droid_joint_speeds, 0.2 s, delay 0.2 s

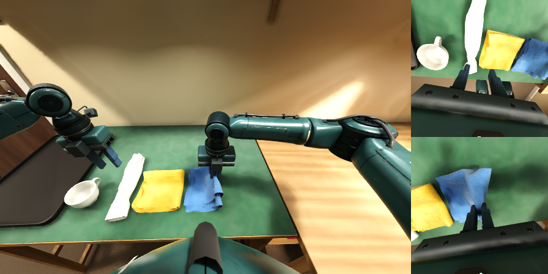R joints 83 22 -92 102 83 -87 -99, 412 -33 888, 0 0 -100, 0 -100 0, 11. L joints 74 71 -65 116 96 -94 -136, 392 293 973, 0 -16 -99, -1 -99 16, 43. Torso joints 372. Base. Head 0 40. Camera 114 0 1310, 77 0 -64, 0 -100 0

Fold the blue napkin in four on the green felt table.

[-0.11, 0.22, -0.09, 0.10, -0.10, 0.29, -0.10, 0.95, -0.02, 0.01, -0.01, 0.00, -0.01, 0.02, -0.01, 0.61, 0.009, 0.000, 0.000, 0.00, 0.00, 0.00]
